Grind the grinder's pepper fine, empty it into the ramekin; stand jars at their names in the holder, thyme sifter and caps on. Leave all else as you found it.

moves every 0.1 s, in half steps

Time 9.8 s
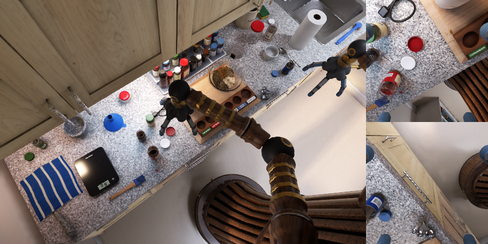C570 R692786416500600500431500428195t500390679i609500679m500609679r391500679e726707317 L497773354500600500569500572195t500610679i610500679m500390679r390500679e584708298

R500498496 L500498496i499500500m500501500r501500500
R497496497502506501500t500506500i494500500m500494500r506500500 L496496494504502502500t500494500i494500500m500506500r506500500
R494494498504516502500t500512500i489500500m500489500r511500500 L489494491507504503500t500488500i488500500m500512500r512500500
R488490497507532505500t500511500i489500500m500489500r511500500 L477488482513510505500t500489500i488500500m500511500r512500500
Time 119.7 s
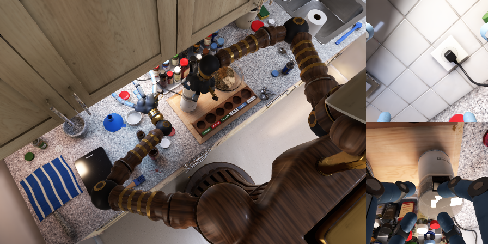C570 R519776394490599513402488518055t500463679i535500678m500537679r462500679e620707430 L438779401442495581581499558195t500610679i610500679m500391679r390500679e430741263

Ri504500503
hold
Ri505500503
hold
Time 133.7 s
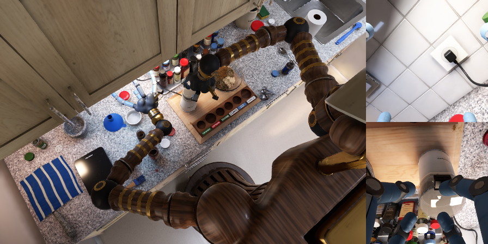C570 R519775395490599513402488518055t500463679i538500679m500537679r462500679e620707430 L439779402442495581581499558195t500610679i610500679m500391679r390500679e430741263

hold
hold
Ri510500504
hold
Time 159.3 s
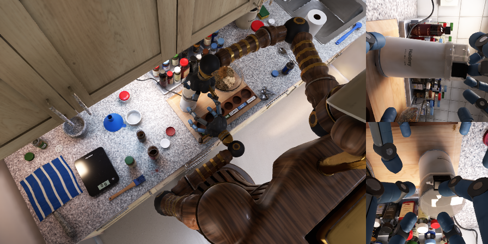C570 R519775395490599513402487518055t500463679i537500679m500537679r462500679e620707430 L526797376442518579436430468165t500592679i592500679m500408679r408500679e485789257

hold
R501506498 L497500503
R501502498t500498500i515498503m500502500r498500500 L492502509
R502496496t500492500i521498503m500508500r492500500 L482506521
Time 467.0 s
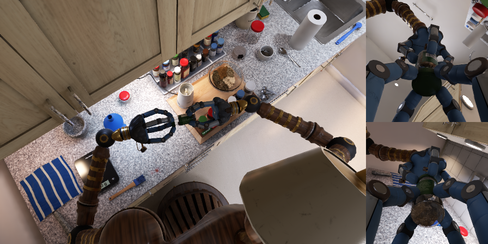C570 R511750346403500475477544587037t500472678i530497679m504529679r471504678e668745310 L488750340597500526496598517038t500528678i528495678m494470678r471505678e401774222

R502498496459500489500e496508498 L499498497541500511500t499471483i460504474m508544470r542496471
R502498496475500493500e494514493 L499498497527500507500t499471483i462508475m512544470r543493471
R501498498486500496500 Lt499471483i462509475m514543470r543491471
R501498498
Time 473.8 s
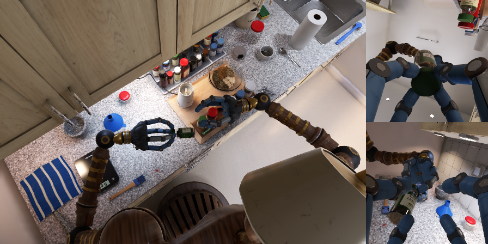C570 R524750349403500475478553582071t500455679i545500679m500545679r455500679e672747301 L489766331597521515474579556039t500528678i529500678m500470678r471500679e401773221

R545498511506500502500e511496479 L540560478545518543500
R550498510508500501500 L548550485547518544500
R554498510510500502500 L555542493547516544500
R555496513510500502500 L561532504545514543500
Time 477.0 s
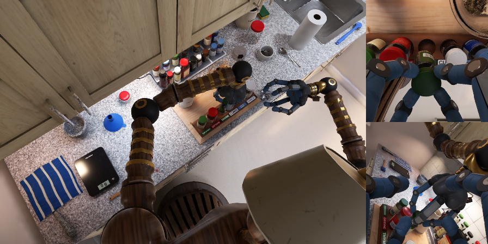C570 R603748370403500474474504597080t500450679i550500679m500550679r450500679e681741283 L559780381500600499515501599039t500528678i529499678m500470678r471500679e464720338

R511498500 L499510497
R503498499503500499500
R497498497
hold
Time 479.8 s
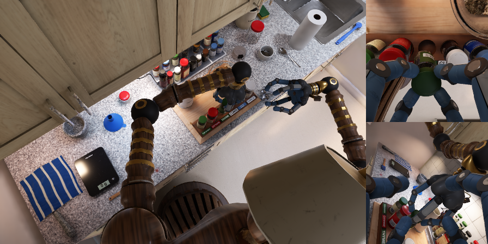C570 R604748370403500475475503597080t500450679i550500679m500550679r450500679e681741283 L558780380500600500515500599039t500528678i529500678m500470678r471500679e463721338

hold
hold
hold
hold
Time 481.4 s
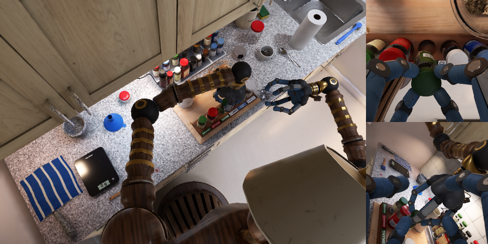C570 R604748370403500475475503597080t500450679i550500679m500550679r450500679e681741283 L558780380500600500515500599039t500528678i529500678m500470678r471500679e463721338

hold
hold
hold
hold
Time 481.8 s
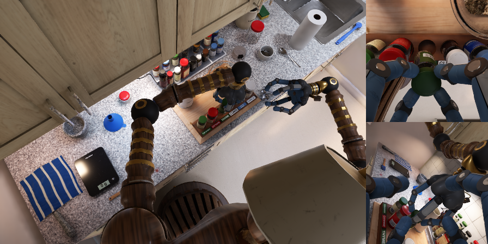C570 R604748370403500475475503597080t500450679i550500679m500550679r450500679e681741283 L558780380500600500515500599039t500528678i529500678m500470678r471500679e463721338

L498504499503500499500
L496512500
L493522501505500498500
L492530503508500497500
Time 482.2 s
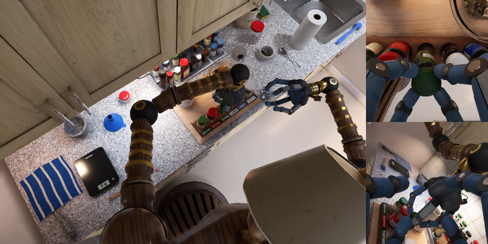C570 R604748370403500475475503597080t500450679i550500679m500550679r450500679e681741283 L558784382501600503515497599039t500528678i529500678m500470678r471500679e462722337

L494530504508500497500
L496526500506500496500e494508498
L496524498e498504499
L497522497e505510498
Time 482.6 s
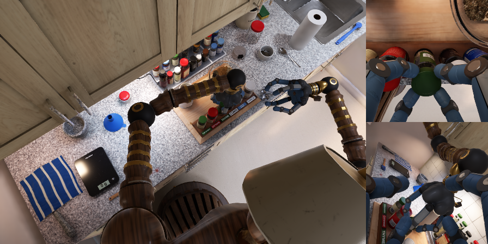C570 R604748370403500475475503597080t500450679i550500679m500550679r450500679e681741283 L557790382503600506515494599039t500528678i529500678m500470678r471500679e459725336

L499520497
L499520497
L499518497
L497518497
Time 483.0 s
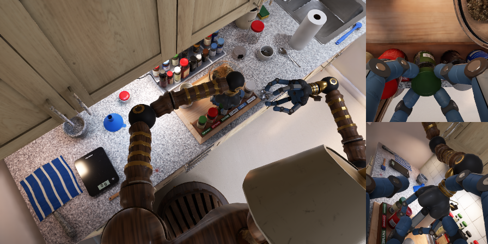C570 R604748370403500475475503597080t500450679i550500679m500550679r450500679e681741283 L557795382503600506515494599039t500528678i529500678m500470678r471500679e460728335

L497514497
L499508497
L499502497
hold
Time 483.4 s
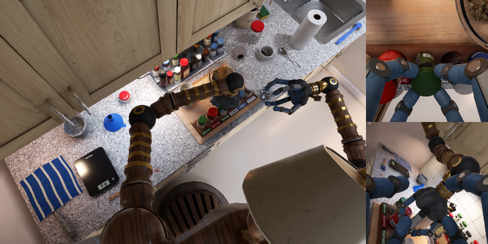C570 R604748370403500475475503597080t500450679i550500679m500550679r450500679e681741283 L557797382503600506515494599039t500528678i529500678m500470678r471500679e460729335

hold
hold
hold
Lt500484492i476498487m501526486r527501484
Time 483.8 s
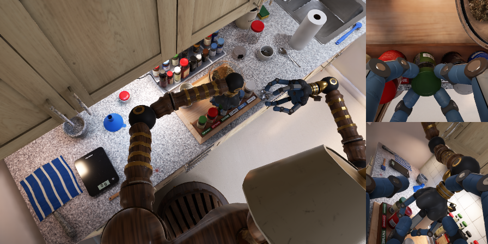C570 R604748370403500475475503597080t500450679i550500679m500550679r450500679e681741283 L557797382503600506515494599039t500528678i530500678m500470678r471500679e460729335

Lt500498499i497500499m500503499r503500499
Lt500501500i501500500m500499500r499500500
Lt500501500i501500500m500499500r499500500
Lt500502499i501500499m500499499r499500499
Lt500502499i501500499m500499499r499500499
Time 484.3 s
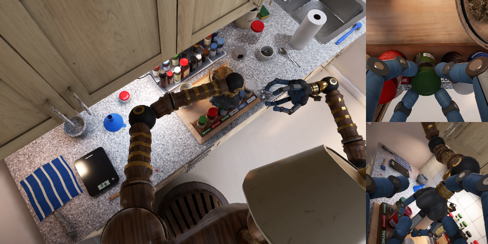C570 R604748370403500475475503597080t500450679i550500679m500550679r450500679e681741283 L557797382503600506515494599045t500531678i532500679m500467679r468500679e460729335

Lt500508500i508500500m500493500r491500500
Lt500508501i508500500m500492500r491500500
Lm500495500r494500500
Li502500500
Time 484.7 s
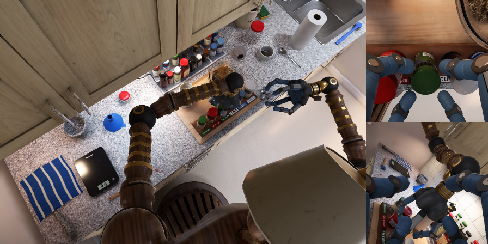C570 R604748370403500475475503597080t500450679i550500679m500550679r450500679e681741283 L557797382503600506515494599060t500539679i540500678m500460679r460500679e460729335

hold
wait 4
L499494497
L499486497
L497472497
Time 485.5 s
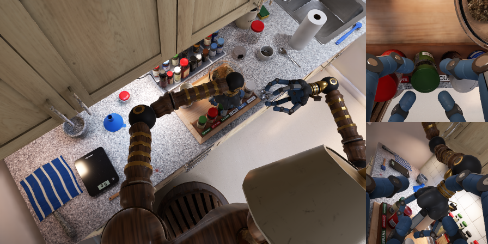C570 R604748370403500475475503597080t500450679i550500679m500550679r450500679e681741283 L557795382503600506515494599060t500540679i540500678m500460679r460500679e460728335

L497464497
L499468497
L499478497
hold
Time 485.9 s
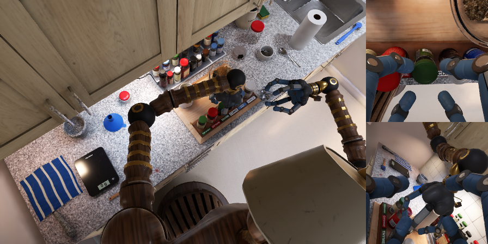C570 R604748370403500475475503597080t500450679i550500679m500550679r450500679e681741283 L557790382503600506515494599060t500540679i540500678m500460679r460500679e459726336

hold
hold
hold
L499492497
L500484496
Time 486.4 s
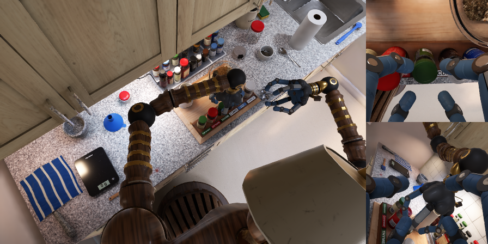C570 R604748370403500475475503597080t500450679i550500679m500550679r450500679e681741283 L557789383503600506515494599060t500540679i540500678m500460679r460500679e459726336

L499472491
L498464484t500503500i503500500m500497500r497500500
L497456471t500509500i509500500m500491500r491500500
L498452458t500509500i509500500m500491500r490500500
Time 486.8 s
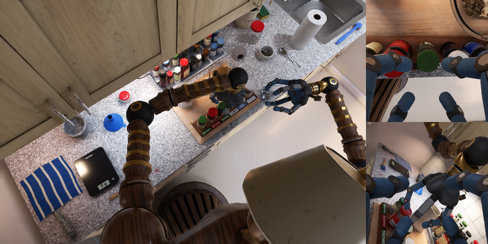C570 R604748370403500475475503597080t500450679i550500679m500550679r450500679e681741283 L557781378503600506515493599071t500546679i545500678m500455679r455500679e458723337

L500452444m500493500r493500500e494486504
L500456433e494486504
L500462435t500501500
L498468445e498482506
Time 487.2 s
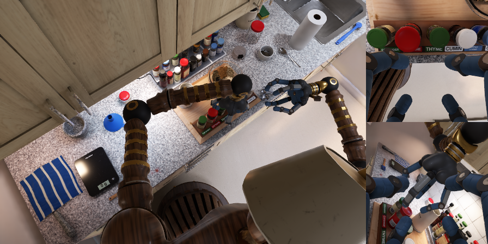C570 R604748370403500475475503597080t500450679i550500679m500550679r450500679e681741283 L558772365503600507515493599080t500550679i549500678m500450679r450500679e455721337

L498478460e498468510
L498486473e500466511
hold
hold
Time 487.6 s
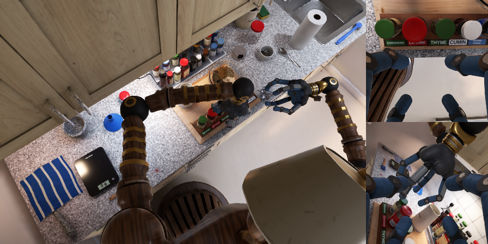C570 R604748370403500475475503597080t500450679i550500679m500550679r450500679e681741284 L557770361503600506515493599080t500550679i549500678m500450679r450500679e454716339

L499498497
hold
hold
hold
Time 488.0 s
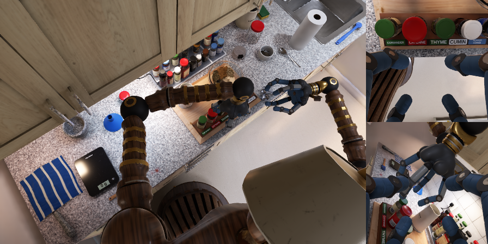C570 R604748370403500475475503597080t500450679i550500679m500550679r450500679e681741284 L558770361503600506515494599080t500550679i549500678m500450679r450500679e454716339

hold
hold
hold
hold
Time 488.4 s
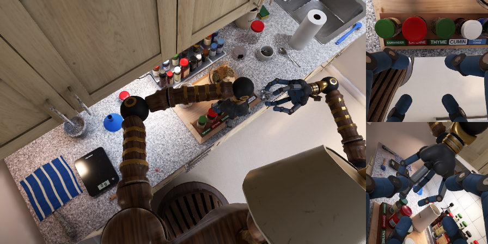C570 R604748370403500475475503597080t500450679i550500679m500550679r450500679e681741284 L558770361503600506515494599080t500550679i549500678m500450679r450500679e454716339

done
